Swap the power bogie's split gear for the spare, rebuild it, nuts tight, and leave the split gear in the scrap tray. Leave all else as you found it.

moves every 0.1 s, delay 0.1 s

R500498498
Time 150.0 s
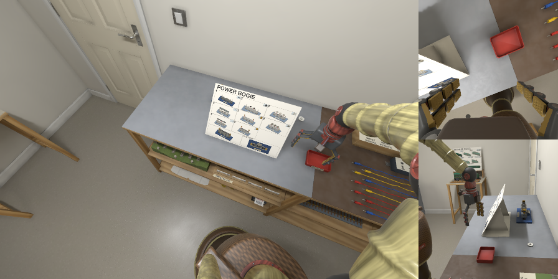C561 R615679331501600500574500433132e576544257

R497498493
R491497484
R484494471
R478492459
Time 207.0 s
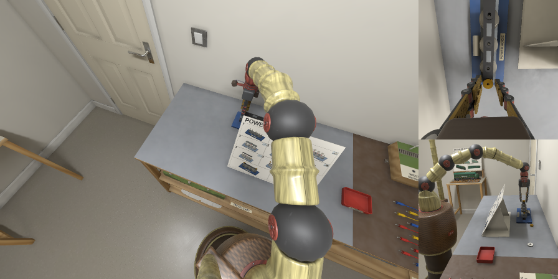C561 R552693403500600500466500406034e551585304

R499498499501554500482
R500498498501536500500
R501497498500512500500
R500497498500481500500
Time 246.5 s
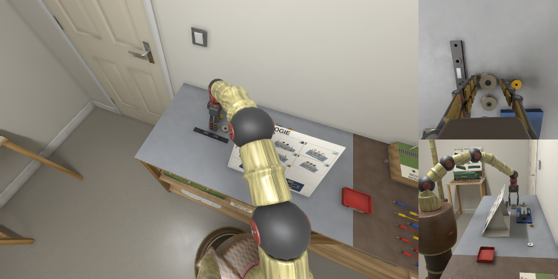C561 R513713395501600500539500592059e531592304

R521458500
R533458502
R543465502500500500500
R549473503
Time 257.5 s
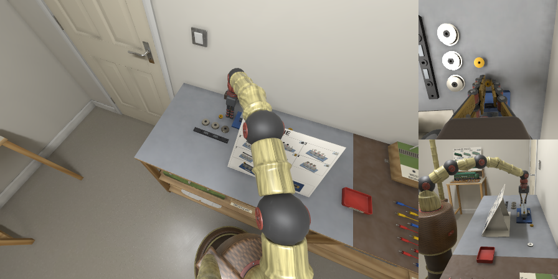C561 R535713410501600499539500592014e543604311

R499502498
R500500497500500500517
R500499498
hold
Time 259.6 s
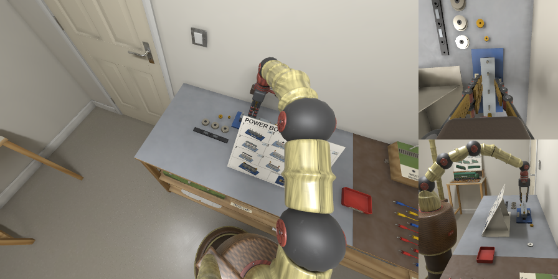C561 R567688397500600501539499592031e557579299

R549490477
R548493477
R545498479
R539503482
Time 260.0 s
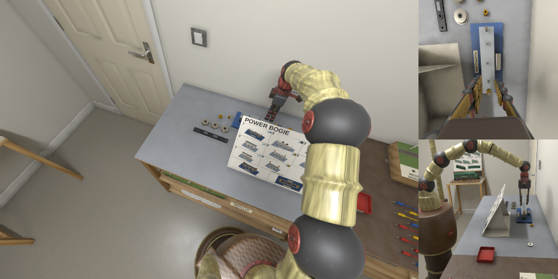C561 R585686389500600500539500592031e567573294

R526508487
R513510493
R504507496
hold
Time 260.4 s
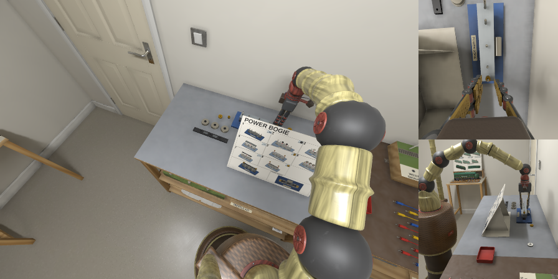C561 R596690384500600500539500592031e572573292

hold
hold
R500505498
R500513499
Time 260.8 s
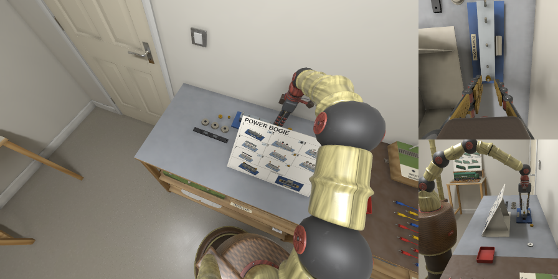C561 R597690384501600500539500592031e572573292

R500518499
R500516499500500500478
R500510498
R500503498
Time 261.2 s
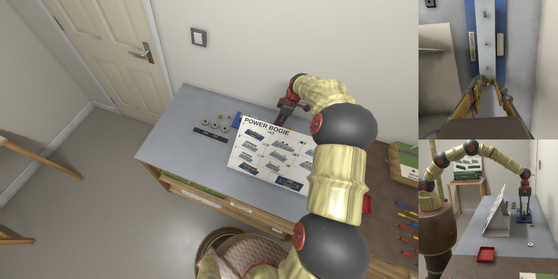C561 R597698384501600499539500592031e573577294

R500499498
hold
hold
hold
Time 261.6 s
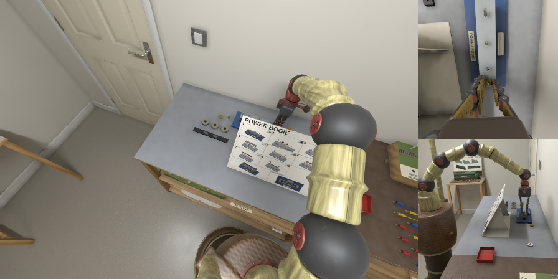C561 R597698384501600500539500592020e573577294

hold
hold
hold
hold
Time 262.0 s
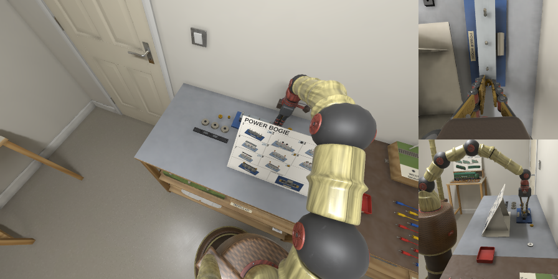C561 R597698384501600500539500592014e573577294

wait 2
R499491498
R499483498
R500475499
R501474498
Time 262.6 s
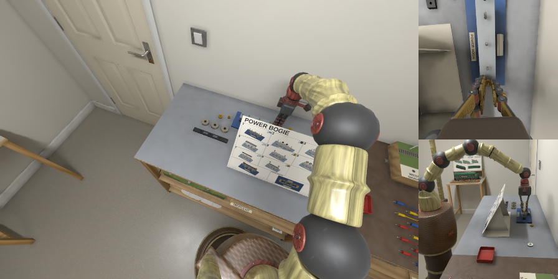C561 R596696384501600500539500592014e573575293

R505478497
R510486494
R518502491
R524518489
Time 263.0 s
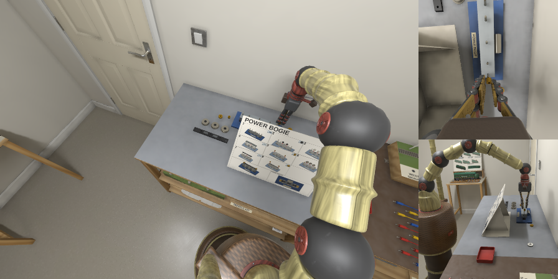C561 R599687383501600500539500592013e573572291

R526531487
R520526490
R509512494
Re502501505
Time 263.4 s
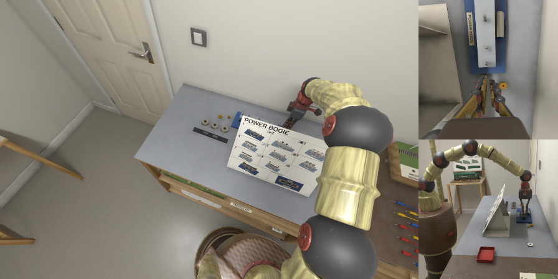C561 R608699379500600499539501592008e578576292

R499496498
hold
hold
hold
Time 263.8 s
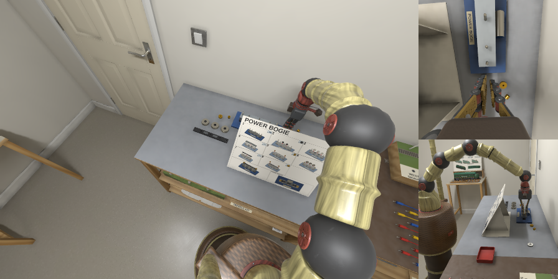C561 R609698379501600500539500592008e579576292

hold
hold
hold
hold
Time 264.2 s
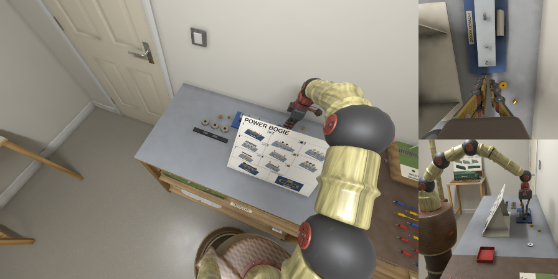C561 R608698379501600500539500592008e579576292

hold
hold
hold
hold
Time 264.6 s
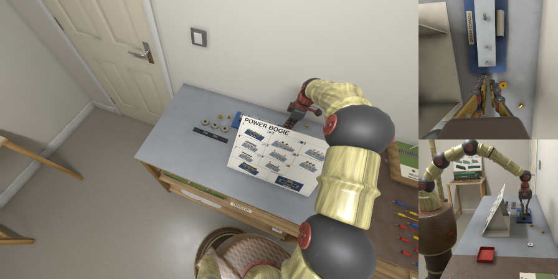C561 R608698379501600500539500592008e579576292

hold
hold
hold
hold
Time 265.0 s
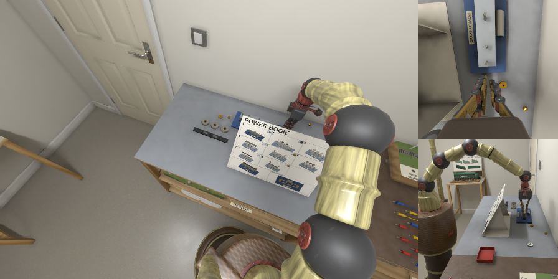C561 R608698379501600500539500592008e579576292

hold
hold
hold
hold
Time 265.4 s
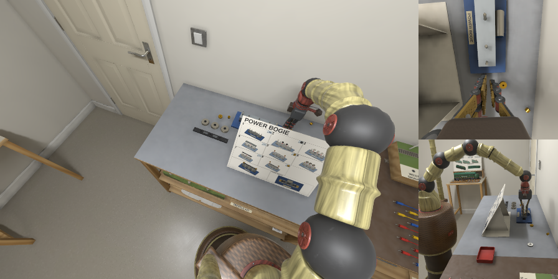C561 R608698379501600500539500592008e579576292

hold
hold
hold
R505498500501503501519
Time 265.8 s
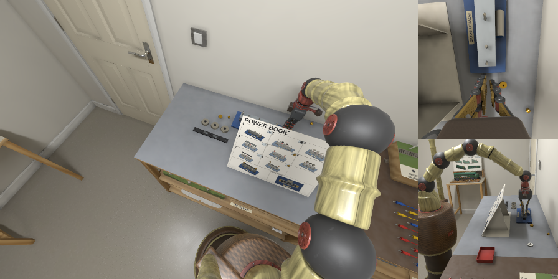C561 R608698379501600500539500592008e579576292

R511498502502506502500
R521498505502512504500
R530499509503517505500
R540500513505522507500
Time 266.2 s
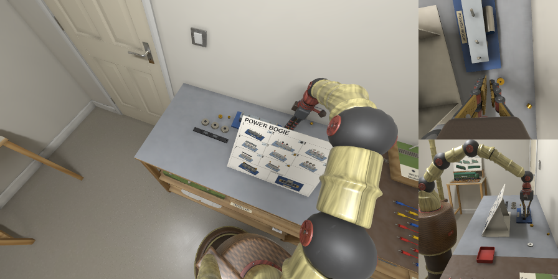C561 R613698381498600501547500588008e583578293

R546503514507526507500
R551504515508529507500
R552505516509530506500
R551508516510530505500
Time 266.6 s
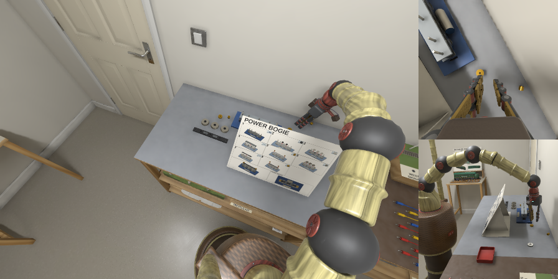C561 R634700388489599513579500562027e594586293

R548509515510528504500
R542509513508525502500
R534508511505521501500
R524505508503515500500
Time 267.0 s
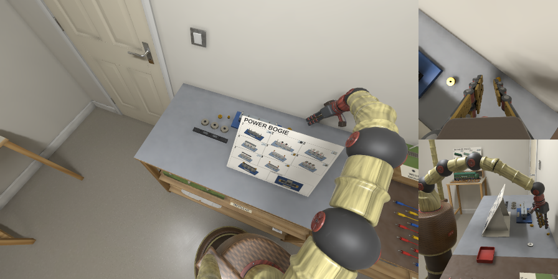C561 R652705395492596528596500528027e604596293

R515503504502509499500
R507500501501504499500
hold
hold
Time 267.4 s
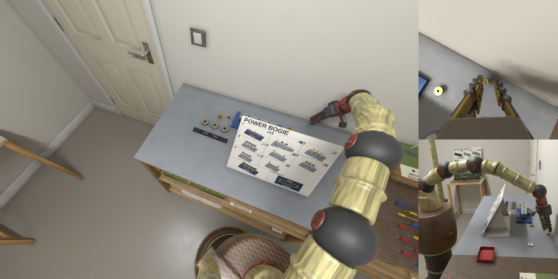C561 R658707397495595530599500516027e607601293

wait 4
R499498498
hold
hold
R499499498498499498497
R499499498496497496500
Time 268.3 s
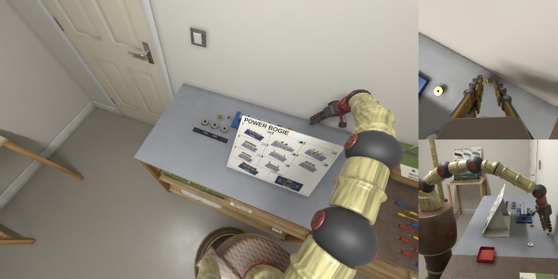C561 R658707397495595531599500516027e607601293

R497500499493493493500
R498501499492490490500
R498503498490489488500
R498503497490488487500
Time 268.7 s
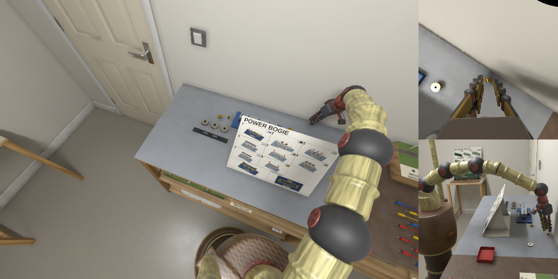C561 R657707397500597524597494523025e604604296

R498503497492489488500
R499503497493490491500
R500501497495493494500
R500501498497496497500
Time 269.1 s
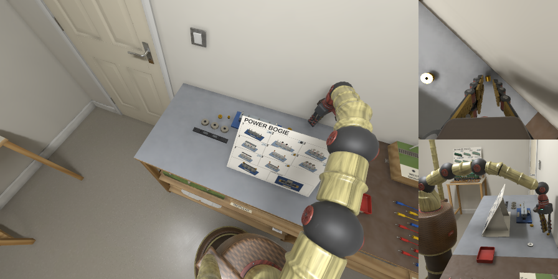C561 R657710397515598511589482542024e600606300

R500502498499498499500
R500504498
R501505499
R501506499500500500500
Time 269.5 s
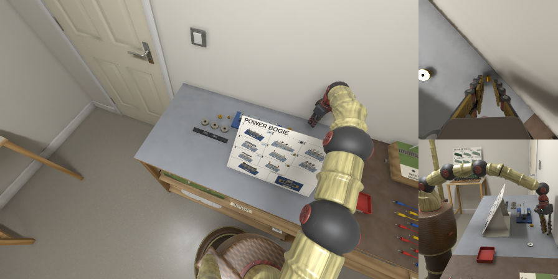C561 R657712397517598509587481546024e599608301

R501505499
R500503498500500500486
R500501498
R500500498
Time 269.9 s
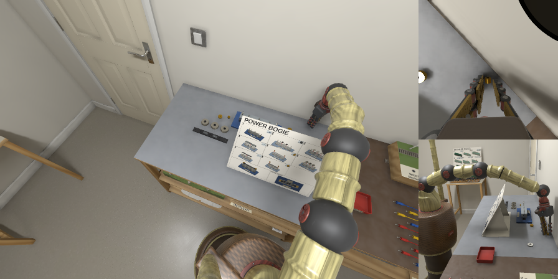C561 R658714397517598509587481546024e599611302

hold
hold
hold
hold
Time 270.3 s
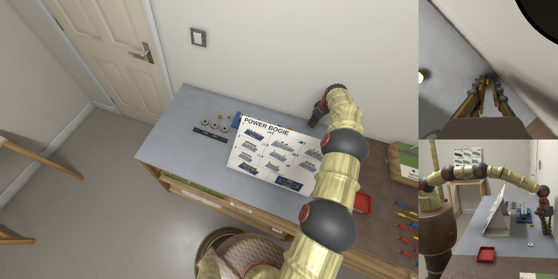C561 R658715397517598509587481546016e600612302

hold
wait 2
R499498498500500500490
hold
hold
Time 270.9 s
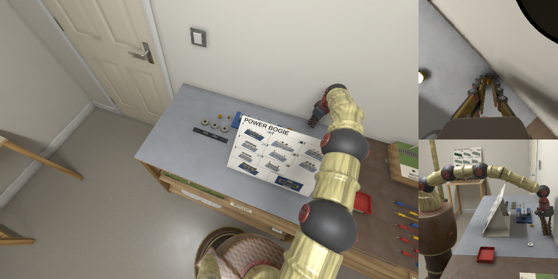C561 R658715397517598509587481546015e600612302

hold
hold
hold
hold
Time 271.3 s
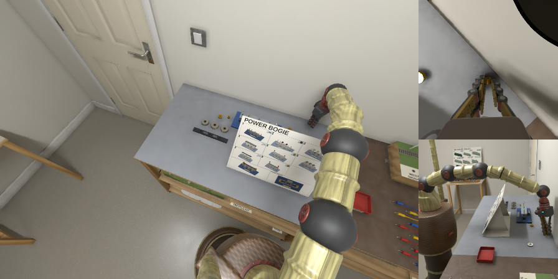C561 R658715397517598509587481546014e600612302

hold
R500498497
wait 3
R499496497
R499494497
R498490497
R498489497500501500500
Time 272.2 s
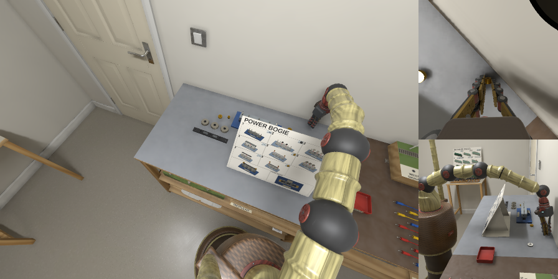C561 R658715397517598509587481546014e599611301

R495489493500506501500
R493491488499514503500
R490492483499528505500
R487494480498541507500
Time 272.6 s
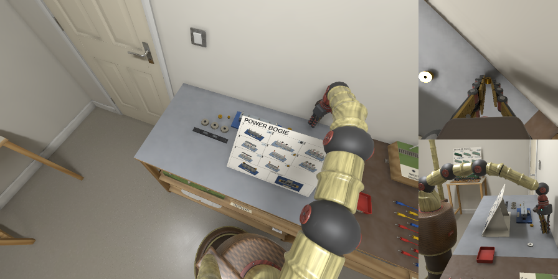C561 R656712395517598508589482541014e599607301

R486495478499552508500
R485495477501557508500
R486495477503560507500
R486496478503560506500
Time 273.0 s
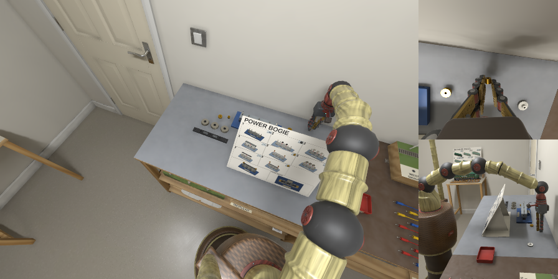C561 R651710386507600499595492470014e599603299

R487497481503560504500
R488498483501560502500
R490498486500558501500
R492498489500556501500
